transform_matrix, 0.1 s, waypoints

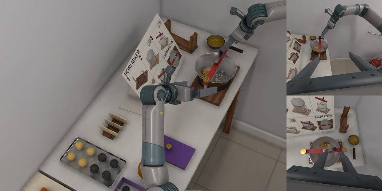R 710 -374 218, 42 2 -91, 3 -100 -1, 50. L 610 -14 333, -14 -84 -52, -92 -9 39, 128. Base. Camera 130 751 1448, 44 -43 -79, -74 -67 -5
right matrix: 0.907 0.033 0.419 0.710 0.028 -0.999 0.019 -0.374 0.420 -0.006 -0.908 0.218; gripper: 0.050
left matrix: 0.374 -0.916 -0.144 0.610 -0.533 -0.085 -0.842 -0.014 0.759 0.391 -0.521 0.333; gripper: 0.128
base: 0.000 0.000 0.000

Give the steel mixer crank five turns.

right matrix: 0.899 0.034 0.436 0.731 0.028 -0.999 0.020 -0.375 0.436 -0.006 -0.900 0.178
left matrix: 0.373 -0.917 -0.143 0.610 -0.533 -0.085 -0.842 -0.013 0.760 0.391 -0.520 0.333
